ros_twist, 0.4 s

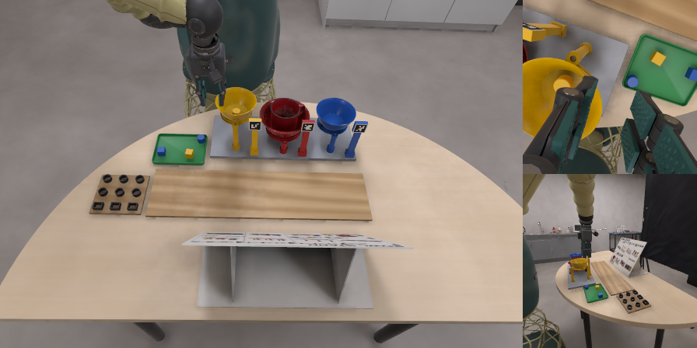R 494 -7 218, -7 0 -100, 3 -100 0, 36. Camera 1191 101 827, -58 3 -81, 0 100 4

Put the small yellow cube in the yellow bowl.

twist: {linear: {x: 0.060, y: -0.109, z: -0.057}, angular: {x: -0.03, y: -0.61, z: -0.25}}
gripper: {position: 0.039}
